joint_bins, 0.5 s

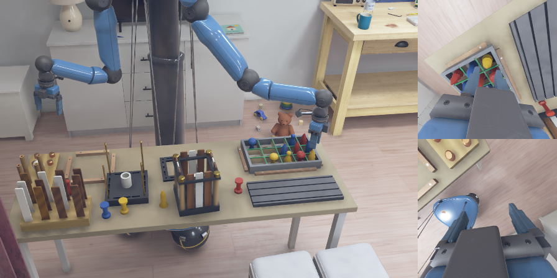R joints 40 -8 128 0 -114 -40, 311 -410 161, 8 -7 -99, 0 -100 7, 94. L joints 83 37 58 0 -95 -8, 151 777 118, 0 0 -100, 97 -26 -1, 35. Torso joints 736. Base. Camera 1713 734 1226, -78 -21 -59, -28 96 1

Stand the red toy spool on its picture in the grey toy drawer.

128 129 127 128 128 128 255 128 127 133 128 125 128 95 128 129 127 128
